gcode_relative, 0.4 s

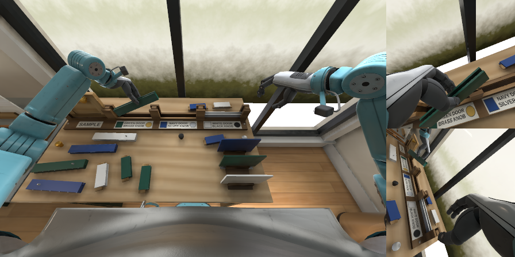R 470 -265 254, 23 4 -97, 78 59 21, 48, tips 15 15 124, 23 78 125, 6 79 126. L 569 257 156, -18 -32 -93, -95 -20 25, 13, tips 15 -31 124, 23 -59 125, 7 -59 125. Base. Head 0 56. Camera 132 0 571, 56 0 -83, 0 -100 0

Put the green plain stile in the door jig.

T1 G91 G1 X11.0 Y-66.6 Z6.2 A4.1 B2.8 C-11.5 S48.3
T2 G91 G1 X12.6 Y37.4 Z-7.8 A14.2 B-9.4 C-12.9 S0.0
